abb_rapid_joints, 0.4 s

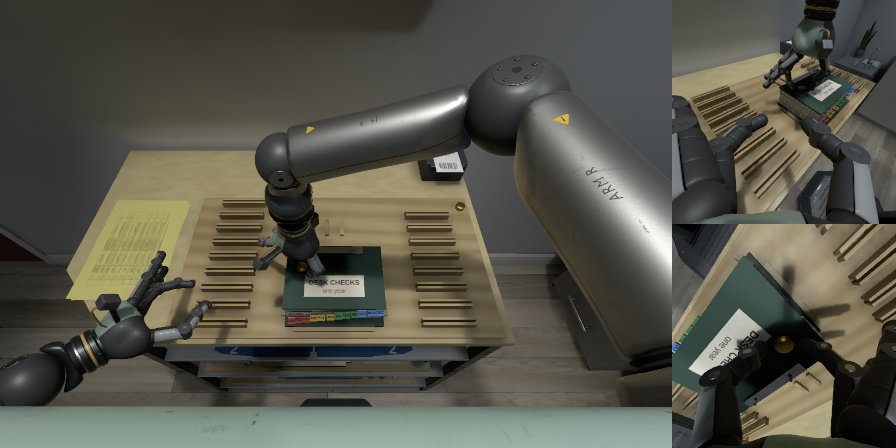R joints 91 -3 -112 88 -68 2 132, 449 78 104, 0 1 -100, 64 77 1, 36, tips 0 -28 145, 23 102 129, 0 26 146, -23 101 131. L joints 11 96 -87 129 37 19 136, 348 263 172, 66 -69 -30, -72 -69 0, 38, tips 0 29 144, 23 -101 130, 0 -27 147, -23 -102 129. Torso joints 827. Base. Head 0 55. Camera 126 3 723, 57 0 -82, 0 -100 0
T_ROB_R: MoveAbsJ [91.3,-3.0,-111.5,88.4,-67.9,1.7,131.5], vmax, fine, tool0;
T_ROB_R: g_MoveTo 36.4;
T_ROB_R: Set_thumb [0.0,-28.1,145.1];
T_ROB_R: Set_index [23.0,102.3,129.1];
T_ROB_R: Set_middle [0.0,26.0,146.5];
T_ROB_R: Set_ring [-23.0,100.7,130.9];
T_ROB_L: MoveAbsJ [11.1,95.6,-86.7,128.9,37.1,19.0,135.8], vmax, fine, tool0;
T_ROB_L: g_MoveTo 37.7;
T_ROB_L: Set_thumb [0.0,28.8,144.4];
T_ROB_L: Set_index [23.0,-101.4,130.4];
T_ROB_L: Set_middle [0.0,-26.6,146.8];
T_ROB_L: Set_ring [-23.0,-102.5,129.3];
Set_torso [826.8];
Set_base [0.0,0.0,0.0];
Set_head [0.0,55.0];

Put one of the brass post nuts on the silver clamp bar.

T_ROB_R: MoveAbsJ [90.6,-3.1,-112.1,87.9,-67.4,1.1,131.1], vmax, fine, tool0;
T_ROB_R: Set_thumb [0.0,-28.0,145.2];
T_ROB_R: Set_index [23.0,103.1,129.5];
T_ROB_R: Set_middle [0.0,26.4,146.6];
T_ROB_R: Set_ring [-23.0,103.0,128.7];
T_ROB_L: g_MoveTo 37.6;
T_ROB_L: Set_thumb [0.0,29.1,144.4];
T_ROB_L: Set_index [23.0,-103.3,129.2];
T_ROB_L: Set_middle [0.0,-26.5,146.9];
T_ROB_L: Set_ring [-23.0,-102.0,129.6];
